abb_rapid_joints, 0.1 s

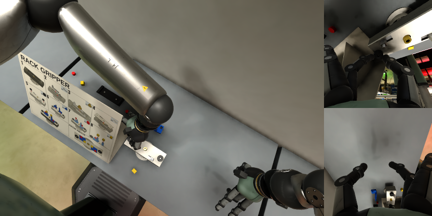R joints 116 76 -125 119 -79 0 -49, 404 -415 1006, -1 0 -100, -100 1 1, 52, tips 0 -35 145, 23 103 129, 0 34 147, -23 103 129. L joints 97 -5 -117 98 -71 21 -119, 348 -16 945, -26 21 -94, -63 -78 0, 18, tips 0 19 145, 23 -101 131, 0 -17 147, -23 -100 131. Torso joints 829. Base. Camera 274 -121 1582, 37 10 -93, 51 -85 11
T_ROB_R: MoveAbsJ [116.0,76.4,-125.1,119.2,-78.9,0.3,-48.5], vmax, fine, tool0;
T_ROB_R: g_MoveTo 51.9;
T_ROB_R: Set_thumb [0.0,-35.5,145.1];
T_ROB_R: Set_index [23.0,102.8,129.1];
T_ROB_R: Set_middle [0.0,34.1,146.6];
T_ROB_R: Set_ring [-23.0,102.7,129.1];
T_ROB_L: MoveAbsJ [97.1,-5.3,-116.7,97.8,-71.4,20.8,-118.8], vmax, fine, tool0;
T_ROB_L: g_MoveTo 18.4;
T_ROB_L: Set_thumb [0.0,19.3,145.5];
T_ROB_L: Set_index [23.0,-100.6,131.0];
T_ROB_L: Set_middle [0.0,-16.8,146.7];
T_ROB_L: Set_ring [-23.0,-100.4,131.2];
Set_torso [828.8];
Set_base [0.0,0.0,0.0];

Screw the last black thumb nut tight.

T_ROB_R: g_MoveTo 51.7;
T_ROB_R: Set_thumb [0.0,-35.5,145.4];
T_ROB_R: Set_index [23.0,102.7,129.2];
T_ROB_R: Set_middle [0.0,33.9,146.7];
T_ROB_R: Set_ring [-23.0,102.7,129.2];
T_ROB_L: MoveAbsJ [97.9,-7.0,-117.5,98.0,-71.4,20.2,-122.7], vmax, fine, tool0;
T_ROB_L: g_MoveTo 2.6;
T_ROB_L: Set_thumb [0.0,15.3,143.5];
T_ROB_L: Set_index [23.0,-103.3,128.5];
T_ROB_L: Set_middle [0.0,-12.8,144.7];
T_ROB_L: Set_ring [-23.0,-102.7,129.1];
Set_base [-0.1,0.2,0.0];
